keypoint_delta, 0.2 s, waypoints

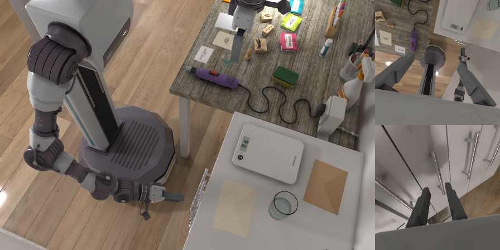R -16 1201 345, 91 41 -2, -41 90 13, 34. L 147 631 604, 0 100 0, -37 0 -93, 104. Camera 1268, 0 87 49, 100 -1 0

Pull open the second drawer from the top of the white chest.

R502512505501496494503497496 L500500500499500500499500500
